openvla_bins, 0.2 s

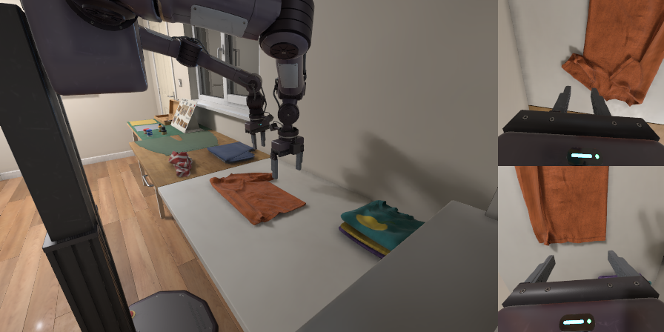R 138 17 809, 5 91 41, 83 -26 49, 103. L 49 -100 1076, 10 89 44, -82 32 -47, 38. Base. Camera 1305, -1 -92 -39

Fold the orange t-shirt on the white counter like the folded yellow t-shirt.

128 128 127 128 128 128 238 127 128 128 128 128 128 89 144 128 129
